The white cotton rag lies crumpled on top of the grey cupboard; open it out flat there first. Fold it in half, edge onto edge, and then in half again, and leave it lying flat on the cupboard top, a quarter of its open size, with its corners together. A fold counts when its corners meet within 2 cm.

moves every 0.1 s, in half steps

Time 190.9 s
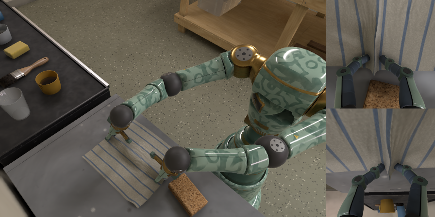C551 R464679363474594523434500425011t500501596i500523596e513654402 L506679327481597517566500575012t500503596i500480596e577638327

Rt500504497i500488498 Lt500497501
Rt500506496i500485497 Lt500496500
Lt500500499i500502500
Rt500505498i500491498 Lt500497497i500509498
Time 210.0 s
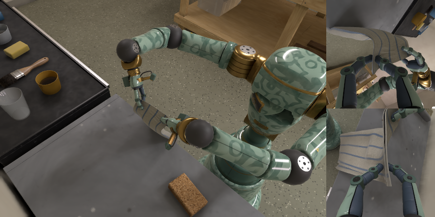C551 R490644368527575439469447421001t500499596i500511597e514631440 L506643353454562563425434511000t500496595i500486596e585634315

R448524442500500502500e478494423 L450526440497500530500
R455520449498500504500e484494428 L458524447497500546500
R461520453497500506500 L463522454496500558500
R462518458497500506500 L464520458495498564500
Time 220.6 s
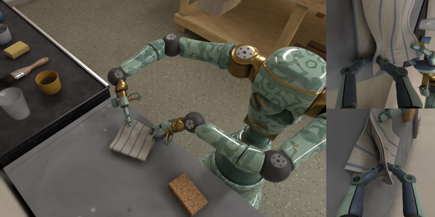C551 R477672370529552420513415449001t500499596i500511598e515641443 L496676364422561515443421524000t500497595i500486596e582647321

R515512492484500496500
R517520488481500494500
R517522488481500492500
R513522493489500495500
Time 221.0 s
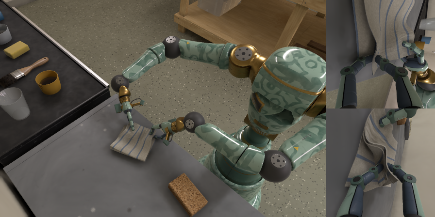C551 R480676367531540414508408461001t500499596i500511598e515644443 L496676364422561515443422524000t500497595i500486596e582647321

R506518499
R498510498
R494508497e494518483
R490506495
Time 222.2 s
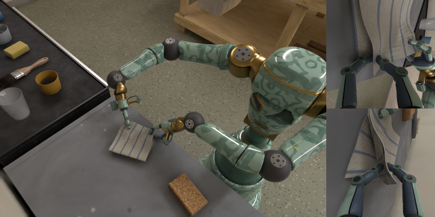C551 R477673368529552420513415449001t500499596i500511598e515645441 L496676364422561515443422524000t500497595i500486596e582647321

hold
hold
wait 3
R506496501
hold
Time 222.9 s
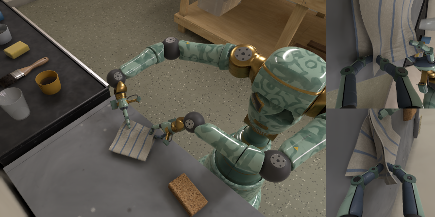C551 R477673368529553420513415448001t500499596i500511598e515644442 L496676364422561515443421524000t500497595i500486596e582647321

hold
hold
R502500498t500516488i500470481 L504494498t500485489i500524487
Rt500517488i500470480 L504492498t500484488i500525486
R498502500 L502490496
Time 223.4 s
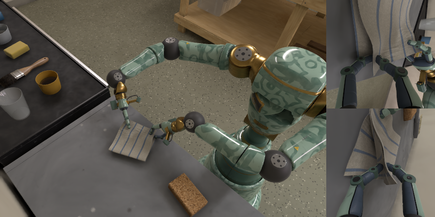C551 R476673368529553420513415448001t500499596i500510598e515644441 L496676363422561515443421524000t500496595i500486596e582647321

R496506502i500470480 L503490492
R496506500 L501494490
R498504500t500517488 L503498492t500485489i500525487
Rt500510493i500477487 L503500494t500492494i500520491
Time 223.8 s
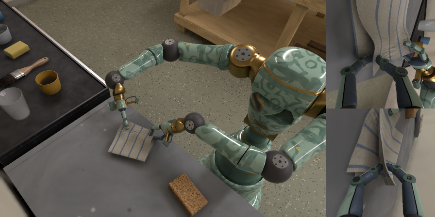C551 R475675368529553420513415448001t500499596i500510598e514645440 L496675362422561515443421524000t500496595i500486596e582646320

Rt500497498i500491495 Lt500506500i500509498
Rt500488500i500503499 Lt500517501i500501500
Rt500488501i500505500 L504498500t500517501i500498501
Rt500490501i500507501 Lt500513501
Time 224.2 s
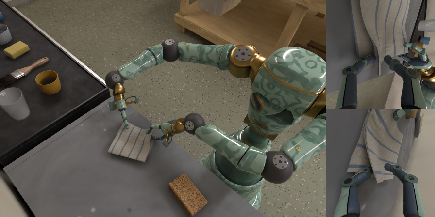C551 R475674368529553420513415448013t500487596i500512596e514645440 L496675361422561515443421524014t500512596i500487596e582647320

Rt500496501 Lt500505501
Rt500499500i500502500 Lt500501500i500499500
Lt500499500
Rt500501500
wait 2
R501498506 L508496499
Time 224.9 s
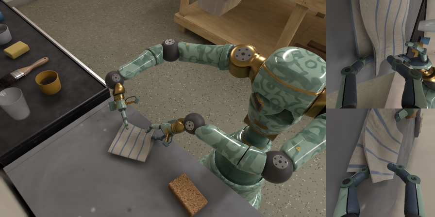C551 R475674368529553420513415448018t500486596i500514597e514645440 L496675361422561515443421524018t500514596i500486597e582647320

R500498514 L514496498
R497496524 L522494498
R497496530 L526494497
R496492534 L527490495
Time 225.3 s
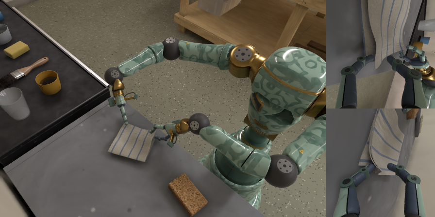C551 R474674373529553420513415448018t500486596i500514597e515645442 L499674361422561515443421524018t500514596i500486597e584647317

R495484532t500494500i500506500 L526482497t500506500i500494500
R497464524t500489500i500511500 L525458497t500511500i500489500
R498442518 L523436496
R500426514i500506500 L521422496
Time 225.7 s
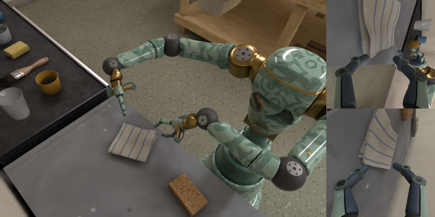C551 R472665379529553420513415448036t500476597i500523597e516642444 L504664360422561515443421524037t500524596i500477597e587643314

R501424512 L520418498e505448490
R501436508 L516432498
R501454506 L512450499
R504474504 L508472501
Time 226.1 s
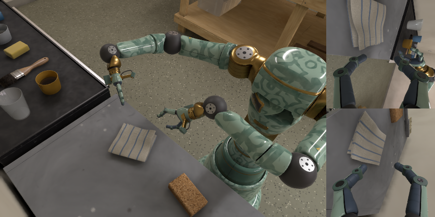C551 R472654380529553420513415448039t500475596i500525597e515639444 L507652360422561515443421524039t500525596i500475597e588634312

R504490502
hold
hold
R506492503t500494500i500506500 L508494499t500506500i500494500
R505484509t500483500i500518500 L514488498t500518500i500482500
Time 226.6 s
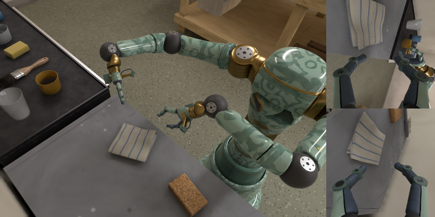C551 R472653381529553420513415448041t500474597i500526597e515639444 L507651360422561515443421524042t500526596i500474597e588633312

R504472515t500478500i500524500 L523478496t500522500i500477500
R506464521 L529472495
R505458525t500491499i500509499 L531468493t500509499
R505456525 L533466494
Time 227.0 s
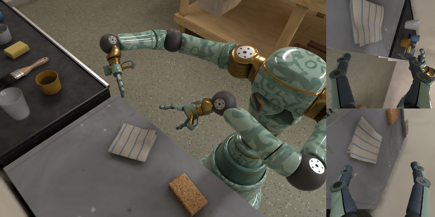C551 R472646385529553420513415448083t500452596i500549597e516637446 L512646358422561515443421524083t500548596i500452597e591630309

R505456525 L533466494t500501500
R506458523 L531468493
R506468519 L525476497
R505480511 L516484498
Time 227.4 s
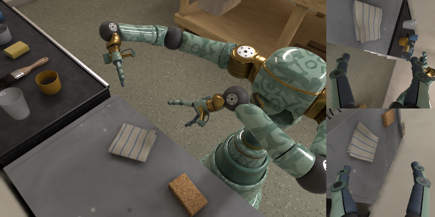C551 R472638389529553420513415448083t500451596i500549597e516635446 L518640357422561515443421524083t500550596i500451597e594627306

R503490506
L506496501
L504498500
hold
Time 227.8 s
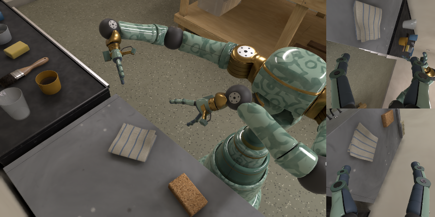C551 R472637390529553420513415448083t500451596i500549597e516635446 L519639357422561515443421524083t500550596i500451597e595626306

hold
hold
hold
hold
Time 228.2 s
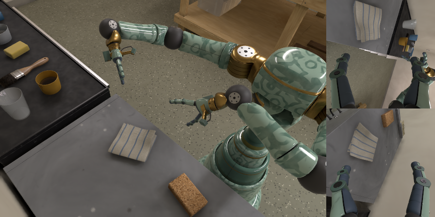C551 R472637390529553420513415448083t500451596i500549597e516635446 L519639357422561515443421524083t500550596i500451597e595626306

hold
hold
hold
hold
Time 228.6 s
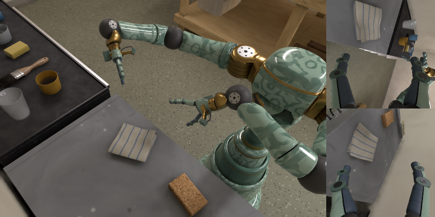C551 R472637390529553420513415448083t500451596i500549597e516635446 L519639357422561515443421524083t500550596i500451597e595626306

done
